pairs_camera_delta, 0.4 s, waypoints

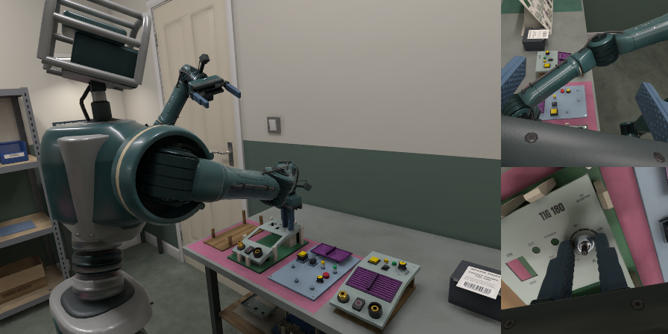R 136 211 1134, 7 97 22, 54 15 -83, 22. L -90 -216 993, 61 53 -59, -80 37 -48, 110. Base. Camera 547, -7 -97 -22

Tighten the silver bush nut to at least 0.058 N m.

R: position x=+0 y=+0 z=+0 rotation rx=-1.2 ry=-16.6 rz=-3.7 | L: position x=+0 y=+0 z=+0 | base forward=+0 left=+0 turn_left=+0.0
